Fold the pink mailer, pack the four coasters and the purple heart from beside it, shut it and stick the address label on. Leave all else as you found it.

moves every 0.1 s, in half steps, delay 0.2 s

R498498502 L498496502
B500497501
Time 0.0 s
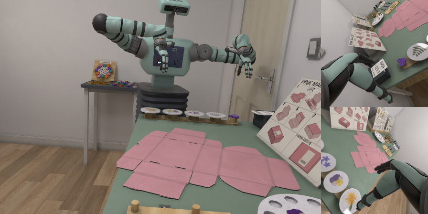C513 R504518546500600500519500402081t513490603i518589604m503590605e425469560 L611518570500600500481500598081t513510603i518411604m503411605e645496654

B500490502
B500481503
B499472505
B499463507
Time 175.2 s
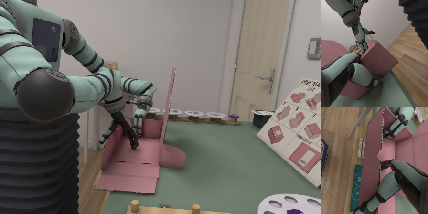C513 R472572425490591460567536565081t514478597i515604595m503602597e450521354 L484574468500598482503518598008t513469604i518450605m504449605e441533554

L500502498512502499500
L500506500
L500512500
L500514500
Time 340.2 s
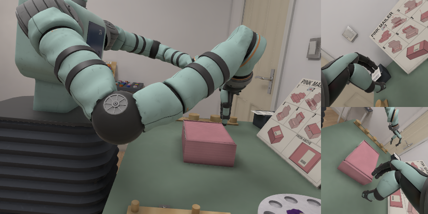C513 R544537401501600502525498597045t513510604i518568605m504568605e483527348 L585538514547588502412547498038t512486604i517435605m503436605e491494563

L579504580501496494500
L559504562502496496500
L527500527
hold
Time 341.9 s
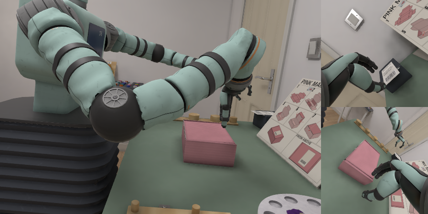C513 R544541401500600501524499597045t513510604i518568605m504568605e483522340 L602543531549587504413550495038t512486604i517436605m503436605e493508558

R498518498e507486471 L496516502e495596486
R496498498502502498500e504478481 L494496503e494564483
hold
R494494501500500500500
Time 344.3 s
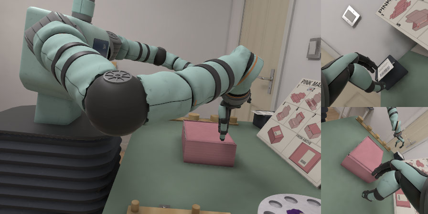C513 R544547401500600502524498597045t513510604i518568605m504568605e484518333 L606552532559581504419559495033t512483605i517438605m503438605e497511558

L537528504502498458500t500496500i500505500m500505500e512590426
L530518501502500466500t500496500i500505500m500505500
L522508498502500480500t500496500i500505500m500505500
L514500497t500496500i500505500m500505500
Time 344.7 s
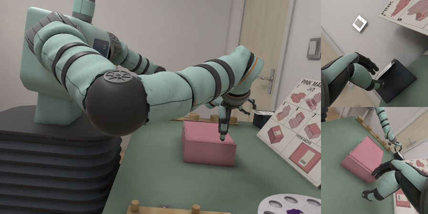C513 R544547401500600501524499597045t513510604i518568605m504568605e484518333 L616559533580559505441581496022t513478605i517444605m503444605e500530545

L506496499t500496500i500505500m500505500
Lt500495500i500506500m500505500
Lt500495500i500506500m500505500
Lt500495500i500506500m500505500
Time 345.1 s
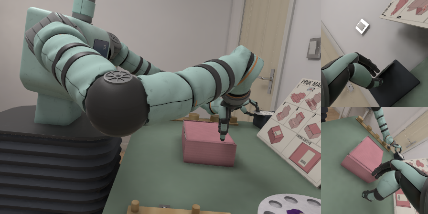C513 R544547401500600502524498597045t513510604i518568605m504568605e484518333 L620560533584554505446584496012t513474605i517450606m503450605e502530540

Lt500495500i500503500m500502500
Lt500495500i500500499m500500499
Lt500494500i500500499
Lt500496499i500505499m500503499
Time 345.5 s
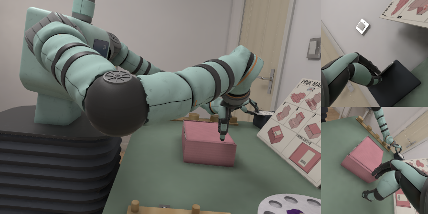C513 R544547401500600502524498597045t513510604i518568605m504568605e484518333 L620560533584554505446584496004t513469605i518453606m503452606e502530540

Lt501492497i500509498m501506499
Lt502488495i499513496m501507498
L496498500t502486494i499512495m501507497
L494494499
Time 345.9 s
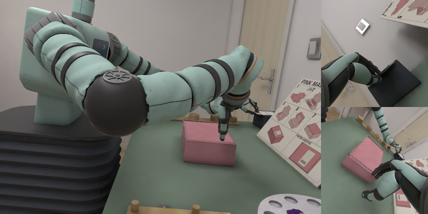C513 R544547401500600502524498597045t513510604i518568605m504568605e484518333 L620559533584554505446584496001t513467605i518455606m504453606e502530540

L488488499t501489496
L476470499
L458446498i498511495
L439424498500500502500
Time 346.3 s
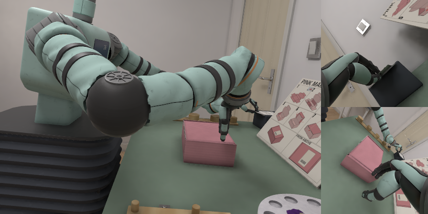C513 R545548401500600502524499597045t513510604i518568605m504568605e484518333 L619557533584555505446584496000t513465604i518457605m504456605e500530544

L433418497499500506500e462458574
L435426497499502510500
L441440496499502512500
L464464498501500510500
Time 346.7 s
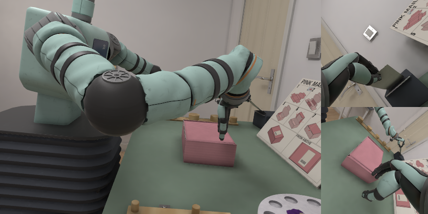C513 R543547401500600502524498597045t513510604i518568605m504568605e484518333 L605541532581558505442581496000t512465604i516457605m504456605e490522561

L486486499500500504500
hold
hold
hold
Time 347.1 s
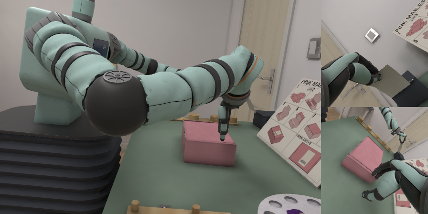C513 R544547401500600502524498597045t513510604i518568605m504568605e484518333 L600537532579561505439579496000t512465604i516457605m504456605e487518565

hold
L496494500
hold
Li501508497m500503499
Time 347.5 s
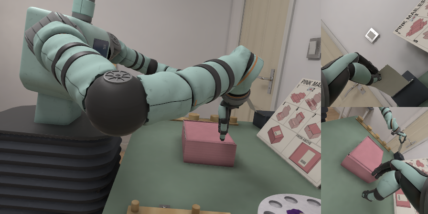C513 R544547401500600501524498597045t513510604i518568605m504568605e484518333 L600537532579561505439579496000t512465604i516457605m504456605e487517566

L498496500
hold
hold
R498490500e502490500 L498488498e497520492
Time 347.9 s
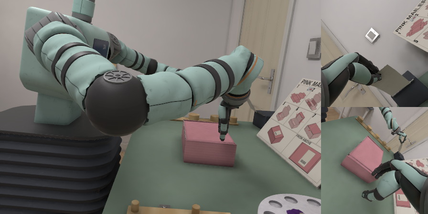C513 R544547401500600501524498597045t513510604i518568605m504568605e484518333 L600537532579561505439579496000t513465604i519457605m504456605e487517566

R498474500500500498500e500466500 L496470498e483552476
R496458498e496446502 L496456498500500498500t502489495i498507497e477562454
R494454499e494440505 L494452503e480550440
R496462500e497450508 L494464503e485538433
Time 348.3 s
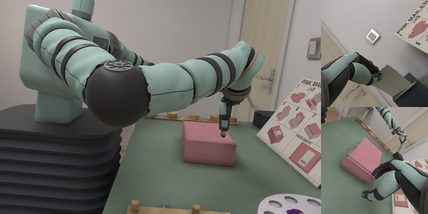C513 R544542401501600501525498597045t513510604i518568605m504568605e483510333 L600531531579561505439579496000t513465604i519458605m504456605e484525561

R500478500e501468508 L498482502e493536434
R502494500500500502500e503488506 L502498500e499536448
Le503524472
R500498500
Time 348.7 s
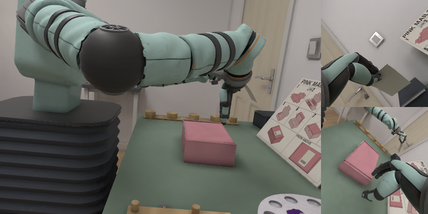C513 R544537401500600502524498597045t513510604i518568605m504568605e483503334 L600526532579561505439579496000t513465604i517457605m504456605e481533549

L498494500500500500500
hold
L487494489
L460498460
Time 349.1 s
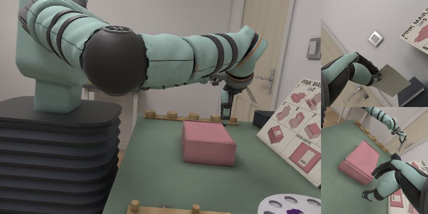C513 R544537401500600502524498597045t513510604i518568605m504568605e483503334 L600527532579561505439579496000t513465604i517457605m504456605e481534548

L439498432500502500500
L437498416500504502500
L442500410500506502500
L444502407500506502500
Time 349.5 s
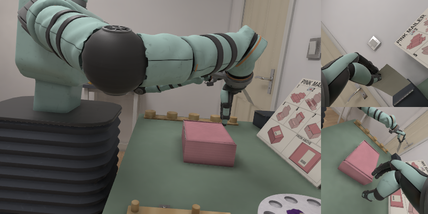C513 R544537401500600502524498597045t513510604i518568605m504568605e483503334 L588527516578562503438578497000t513465604i517457605m504456605e476541544

L446500407
L446500405500506500500
L448500405500506500500e487524453
L448502407500506502500e489522449
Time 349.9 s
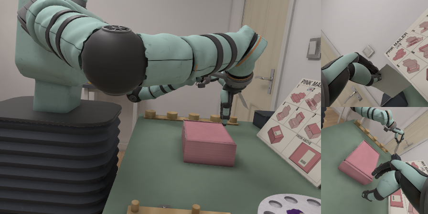C513 R544537401500600502524498597045t513510604i518568605m504568605e483503334 L578528498578562501438578499000t513465604i517457605m504456605e472549533

L448502407500506502500e486522443
L446502409500506502500e486520441
L446502409500506502500e493510456
L446502409e509500475
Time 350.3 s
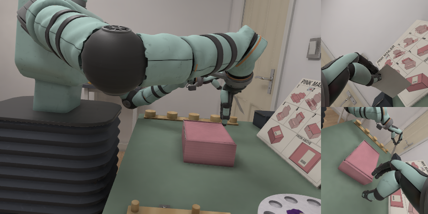C513 R544537401500600502524498597045t513510604i518568605m504568605e483503334 L567529477577564498437577502000t513465604i517457605m504456605e468554521

L444504411500504502500e518492484
L443506414500506502500e522490484
L441508416e524490479
L435512418e508500463
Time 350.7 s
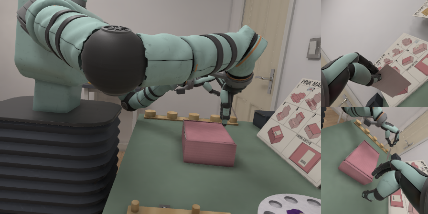C513 R544537400500600502524498597045t513510604i518568605m504568605e483503334 L555530456577564496436577504000t513465604i517457605m504456605e471554516

L440512430e489508455
L466504463
L489500491
hold
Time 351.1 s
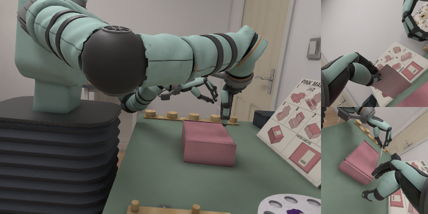C513 R544537400500600502524498597045t513510604i518568605m504568605e483503334 L544533442577564495436577505000t513465604i517457605m504456605e470554508

hold
hold
hold
L498498504
